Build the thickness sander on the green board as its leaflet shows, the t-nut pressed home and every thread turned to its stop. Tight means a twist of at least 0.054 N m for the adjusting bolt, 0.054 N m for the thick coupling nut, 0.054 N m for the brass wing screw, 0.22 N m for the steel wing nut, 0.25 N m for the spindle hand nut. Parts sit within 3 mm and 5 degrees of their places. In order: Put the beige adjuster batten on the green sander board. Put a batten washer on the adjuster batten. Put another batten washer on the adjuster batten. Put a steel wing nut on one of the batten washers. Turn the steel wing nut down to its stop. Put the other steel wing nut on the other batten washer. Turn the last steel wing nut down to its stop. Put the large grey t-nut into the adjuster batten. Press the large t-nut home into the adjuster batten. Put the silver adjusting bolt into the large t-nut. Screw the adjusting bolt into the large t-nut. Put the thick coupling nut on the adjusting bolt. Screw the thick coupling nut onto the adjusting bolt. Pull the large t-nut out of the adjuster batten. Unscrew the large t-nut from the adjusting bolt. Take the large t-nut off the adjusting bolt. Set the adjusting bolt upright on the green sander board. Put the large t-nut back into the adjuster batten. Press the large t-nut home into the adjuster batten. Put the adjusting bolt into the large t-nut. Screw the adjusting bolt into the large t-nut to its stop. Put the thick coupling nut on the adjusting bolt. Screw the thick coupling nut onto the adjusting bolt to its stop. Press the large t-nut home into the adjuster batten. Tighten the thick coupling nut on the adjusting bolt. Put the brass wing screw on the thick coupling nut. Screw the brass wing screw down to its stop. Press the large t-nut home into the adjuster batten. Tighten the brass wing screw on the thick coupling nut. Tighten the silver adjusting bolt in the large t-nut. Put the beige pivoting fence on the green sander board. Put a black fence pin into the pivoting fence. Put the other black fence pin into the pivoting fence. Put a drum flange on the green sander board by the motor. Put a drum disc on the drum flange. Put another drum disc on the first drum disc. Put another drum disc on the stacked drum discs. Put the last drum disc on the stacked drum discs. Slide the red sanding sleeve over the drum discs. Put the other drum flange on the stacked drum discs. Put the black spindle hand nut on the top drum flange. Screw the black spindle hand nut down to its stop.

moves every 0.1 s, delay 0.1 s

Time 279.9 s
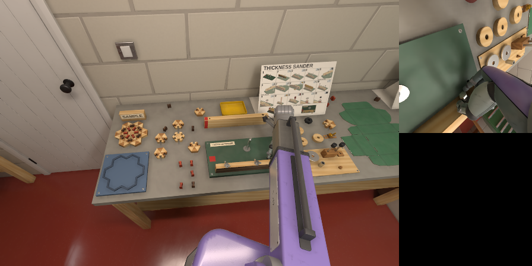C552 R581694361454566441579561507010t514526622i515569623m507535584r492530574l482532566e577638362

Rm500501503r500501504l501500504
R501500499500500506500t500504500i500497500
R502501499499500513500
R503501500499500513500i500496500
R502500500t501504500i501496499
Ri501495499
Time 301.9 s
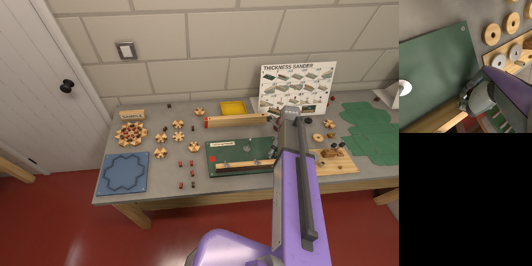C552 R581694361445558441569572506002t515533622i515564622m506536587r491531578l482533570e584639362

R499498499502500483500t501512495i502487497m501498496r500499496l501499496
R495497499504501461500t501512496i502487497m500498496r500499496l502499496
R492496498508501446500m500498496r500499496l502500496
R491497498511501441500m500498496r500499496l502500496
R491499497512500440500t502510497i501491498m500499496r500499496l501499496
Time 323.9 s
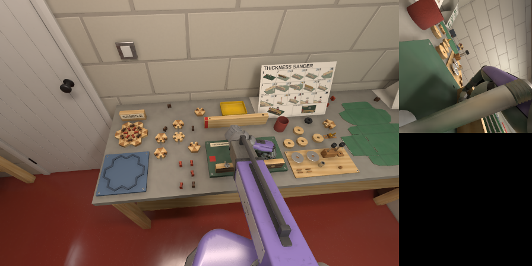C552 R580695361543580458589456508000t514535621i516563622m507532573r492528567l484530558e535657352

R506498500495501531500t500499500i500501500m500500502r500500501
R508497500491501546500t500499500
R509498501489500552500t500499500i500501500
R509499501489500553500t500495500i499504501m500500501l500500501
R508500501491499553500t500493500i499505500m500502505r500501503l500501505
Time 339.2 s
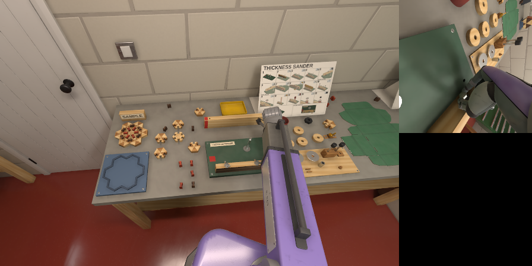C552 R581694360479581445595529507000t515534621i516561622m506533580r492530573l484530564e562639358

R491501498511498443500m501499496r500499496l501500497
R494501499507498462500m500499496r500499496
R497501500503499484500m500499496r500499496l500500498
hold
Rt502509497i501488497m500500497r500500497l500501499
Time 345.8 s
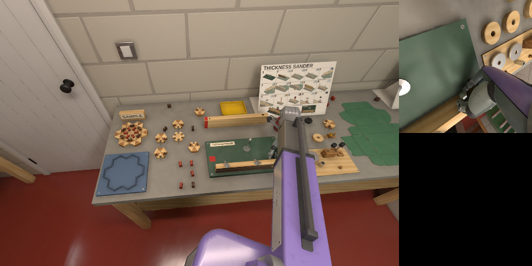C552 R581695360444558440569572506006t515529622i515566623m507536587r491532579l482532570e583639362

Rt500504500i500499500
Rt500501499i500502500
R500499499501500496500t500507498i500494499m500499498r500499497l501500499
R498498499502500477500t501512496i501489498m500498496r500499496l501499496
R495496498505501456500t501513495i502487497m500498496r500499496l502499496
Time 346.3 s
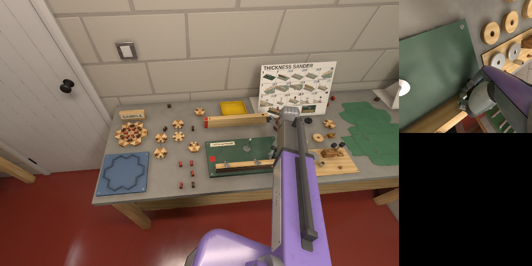C552 R581695360447561441573568506001t515533621i516562622m507535586r491531578l482532569e583639362

R492496497509501444500t502516495m500498496r500499496l502499496
R491498497512501440500t502514496m500498496r500499496l501499496
R491500497512499440500m500499496r500499496l501499496
R491502498511498443500t502514496i502487497m500499496r500499496l501499496
R494502499508498462500t502514495m500499496r500499496l501500496
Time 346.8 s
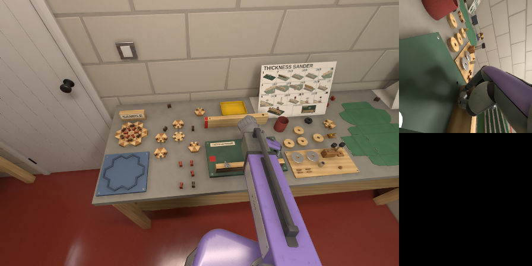C552 R581694360523586453597479508000t515535622i516562622m507533579r492530572l484530562e546646354

Rm500499496r500499496
Rt502508497i501490498m500499496r500499496l500500498
Rt501507498i500493499m500500497r500500496l500501499
Rt502505499i500495499m500501498l500501501
Rt501503499i500497499m500501500r500500499l500500501
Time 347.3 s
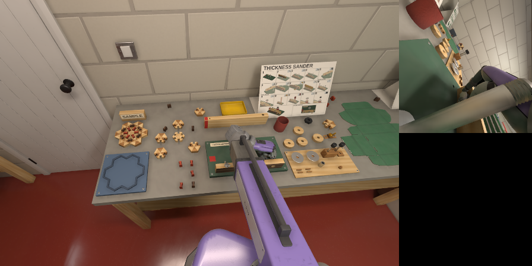C552 R580695360542580458590457508000t515535622i516563622m507532573r492529567l483531558e535657352

R501500499t500501500i501500500m500500501r500500501
R503499499498500511500t500499500
R506498500494501530500i501500500m500499501r500500501
R508498500491501546500t500499500
R509498501489501552500t500499500i500501500
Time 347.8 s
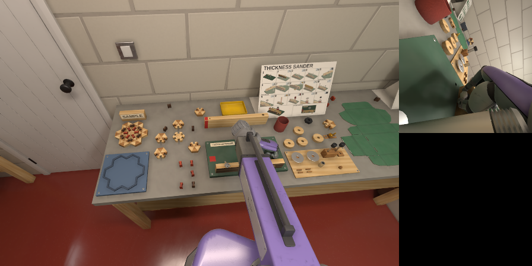C552 R581695360521586453598481508000t515534622i516564623m507532574r492529568l483530559e540651353

R508499501490500553500t500495499i499504500m500500501
R508500501491499554500t500492499i498507500m500502506r500501503l500500504
R507500501494499542500i499504500m500501503l499501508
R505499500497500523500t500497500m500503506r500501503
Ri500499500m500503505r500501503l500501504
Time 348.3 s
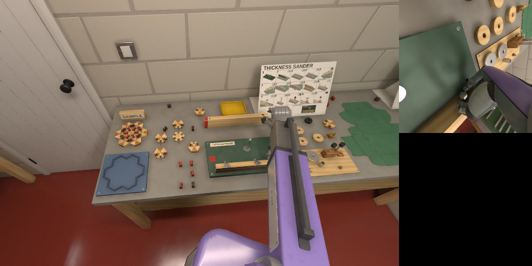C552 R581694360455567441580560507010t515526621i515570623m507533579r492529572l483531564e575638360

Rm500503505r499501503l500501502
Rr499501503l500501502
R501500499500500501500t500501501i500498500m499501504r499501504l500501505
R501501499500500508500t500504500i500495499r500501503
R502501499499500514500t500504500i500494499m500500502
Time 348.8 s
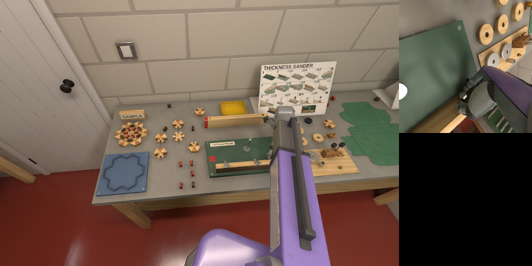C552 R581694360452565441578563506010t515526622i515568623m506536586r491531577l482532569e578638361

R502500499499500511500t500505500
Rt500504500i500501500
Rt500504500i500501500
R500499499501500496500t501502499i500502500r500499499
R498498499502500477500t501506498i501496500m500499497r500499496l501500498
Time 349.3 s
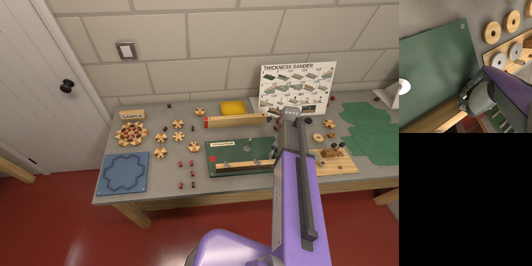C552 R581694360445558440570572506002t515533622i516565622m506536587r491532579l482532570e584640362

R494497498505501456500t501511496i501490498m500498496l501499496
R491496498509501443500t501512496i501489498m500498496r500499496l502499496
R491498497512501440500t502512496i501491498m500498496r500499496l502499496
R491500497513499439500t502510497m500498496r500499496l502500496
R492501498511498443500t502512496i502488497m500499496r500499496l501499496
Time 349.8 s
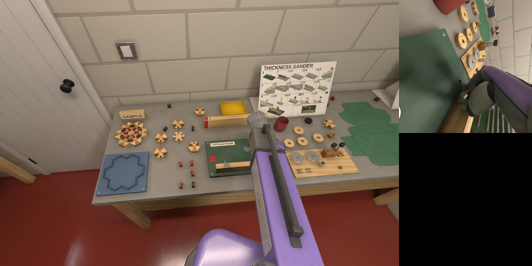C552 R581694360504587450600500508000t515535621i516562622m507534581r492530574l483531565e554642356

R494501499507498462500m500499496r500499496l501499496
R498501500503499484500m500499496r500499496l500500497
Ri502487497m500499496r500499496l500500498
Rm500499496r500499496l500500498
Rm500499496r500500496l500501498
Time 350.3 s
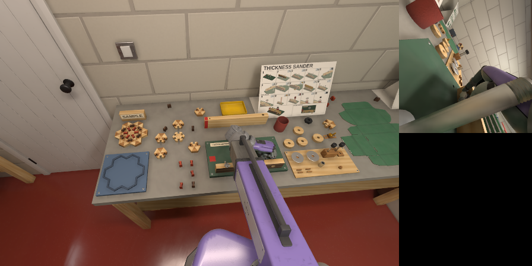C552 R580695360543580458589456508000t514536621i516562622m507532575r492529569l483530559e535657352

Rt501506499i500494499m500500499r500500499l500501500
R501500499500500501500t500501500i500501500m500501502r500500502l500500502
R502499499498500512500t500499500l500500501
R505498500495501531500i500501500m500500502l500500501
R508498500492502546500t500499500
R509498501490501552500t500498500i500501500
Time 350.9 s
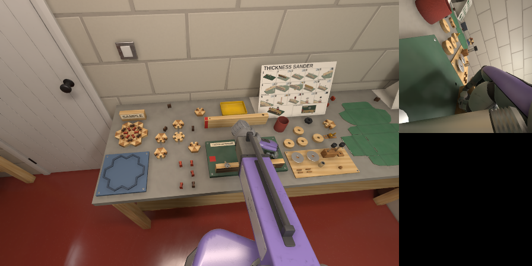C552 R580695360520586453598482508000t514534621i516565623m507532576r492528569l483531559e540651353

R509499501489499553500t500494500i500504501m500500501l500500501
R509500501491499553500t501492500m500501503r500501504l500500506
R507500501494499542500m500500505r500502506l499501507
R505499500498500523500t501497500m500501505r500501503l500500503
R501499499i499500500r500501503l500501502
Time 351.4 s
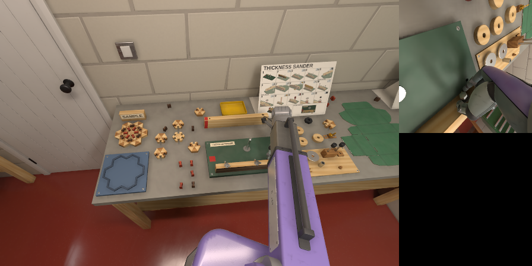C552 R581694360455567441580560507010t515526621i516569623m507532580r492530574l482531565e575638360

R500500499500500501500m500501503r500501503l500501505
R500500499m500501503l500501506
Rm500501503r499501503
R501499499500500501500i501496500m500503504
R501499499500501507500t500504500i501493499
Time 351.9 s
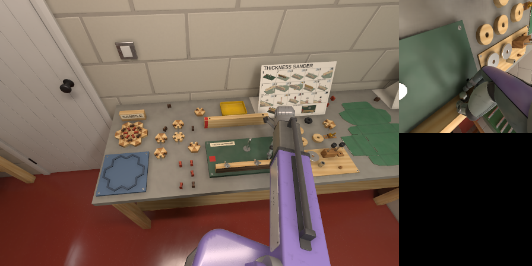C552 R581694360453566441578562507011t515526621i515569623m507534584r491531578l482532570e578638361

R502500499499501513500r500500499
R502500499499500511500
Rt500503501i500505501
R500499499500500500500t500503501
R500498499501500495500t500504500
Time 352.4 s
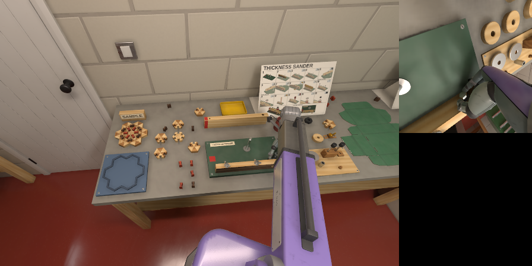C552 R581694360445558441569572506006t515530622i516566623m507536587r491531579l482532570e584639362

R497497498502500477500t500503499i500496500m500500499
R494497498505501456500t501508497i501489498m500499497r500499497l501500498
R491497497509501443500t500499500i500496499m499500500r500500499l500501501
R491498497512501440500t500499500i500501500
R491500498512499440500t500504499i500497500m500500501r500500499l500500501
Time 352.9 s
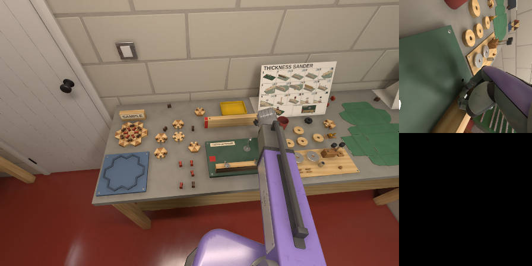C552 R581694360488584447598520508002t515533621i516564622m506536586r491531578l482532569e562639358

R491501499511498443500t501510497i501490499m501498496r500499496l501499497
R494501499508498462500t502513496i502487497l502499496
Ri502487497m500498496r500499496l502499496
Rt502512496i502485496m500498496r500499496l502500496
Rm500498496r500499496l501499496
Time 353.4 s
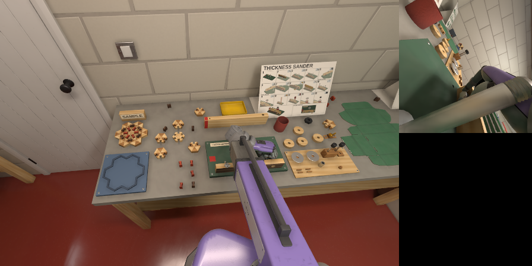C552 R580695360543580458589456508000t515535621i516563622m507534582r491530574l483531565e535657351

Ri502486497m500499496r500499496l501499496
Rt501506498i501493498m500500499r500500499l500500499
Rt501500500i500499500m500501502r500501502l500501502
R502499500498501511500t500499500i500501500m500501503l500500503
R505498500494501530500t500499500l500500502
R508497500491501546500t500499500i501500500l500500501
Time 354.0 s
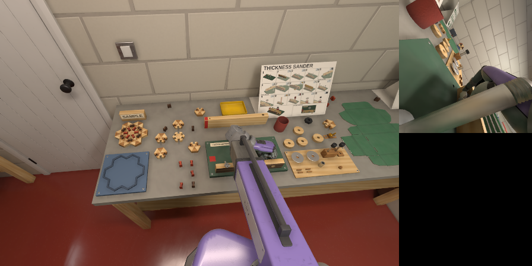C552 R580695360539581457591460508000t515534621i515565623m507533580r492530573l483531563e536655352

R509498501490500552500t500498500i500501500
R509499501490500554500t500495500i500504500
R509500501491499554500t500492500i499505500m500501503r500500502l500501503
R507500501494499543500m500502504r500501503
R504499500498500523500i500501500m500502504
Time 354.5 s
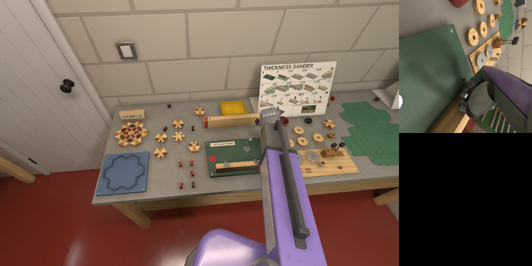C552 R581695360467576443590544507007t515529621i515568623m507534582r492530574l483531565e568638359

R501499499499500507500t500499500r500501502l499501503
Rm500501502
Ri500501500r500500501l500501503
R501500499500500501500t501501501i500498500
R501500499500500507500t501504501i500495500l500500502
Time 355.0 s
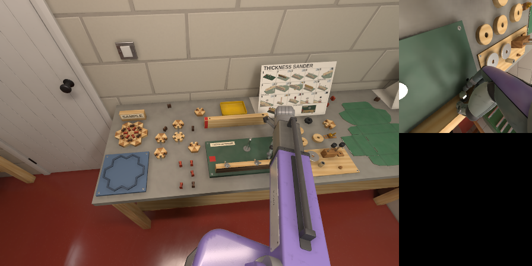C552 R581694360453566441579562506013t514525622i515570623m507536586r492531578l482532569e578638361

R502501499499501513500t500505500
R502500499499501511500t500506500i500495500
R502500499t500505500i501496500
Rt500500499i500499500
R500499499501500496500t500503498i500495499m500500499r500500498l501500499
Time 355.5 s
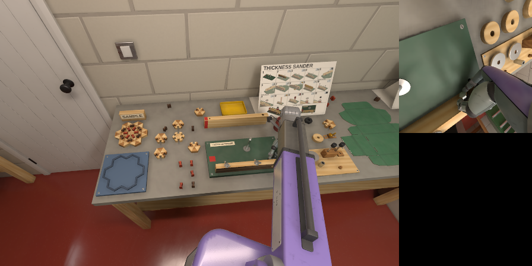C552 R581694360445559441570571505004t515531622i516564622m507536587r492531578l482532570e584639362

R497497499502500477500t501507497i501490498m500498496r500499496l501500497
R494496498505500456500t501511496i502487497m500498496l502499496
R491496497508501443500t501511496m500498496r500499496l502499496
R490497497512501440500m500498496r500499496l502499496
R490500497513499440500t502509497m500498496r500499496l501499496
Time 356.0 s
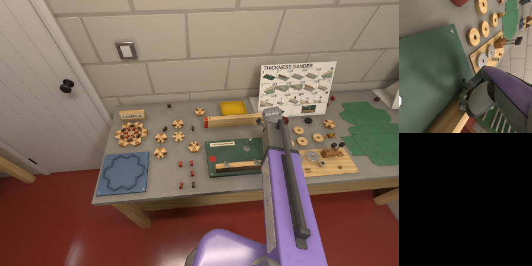C552 R581694360479581445595529507000t515534620i516561622m507534582r492530575l483531566e562639358

R491501498511498443500t502508498m500499496r500499496l501499496
R494501499507498462500m500499496r500499496l501500496
Ri502488497m500499496r500499496
R500500499501500497500m500499496r500499496l500500498
Rt502511497i502486496m500499496r500499496l500500498
